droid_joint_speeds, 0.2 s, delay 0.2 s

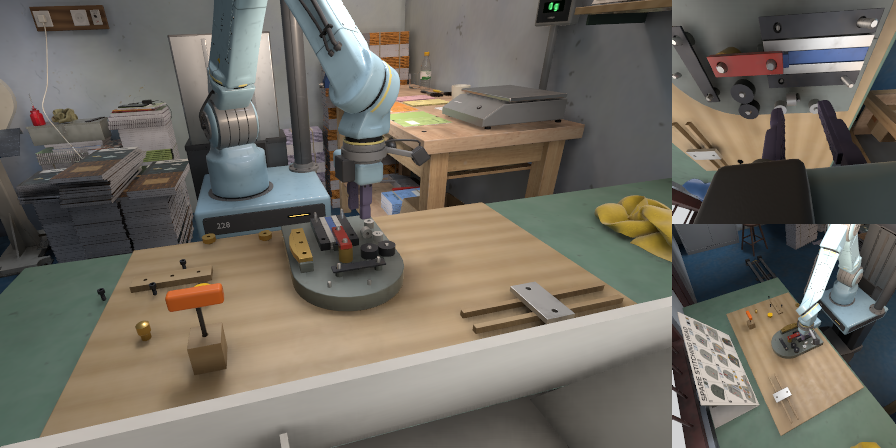R joints -20 30 9 111 -20 46 102, 478 209 94, 0 -1 -100, -99 -17 0, 34. Torso joints 506. Camera 1021 46 349, -88 19 -44, 23 97 -4

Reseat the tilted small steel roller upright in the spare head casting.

[-0.04, 0.01, -0.03, -0.02, -0.01, 0.02, 0.07, 0.52, 0.000]
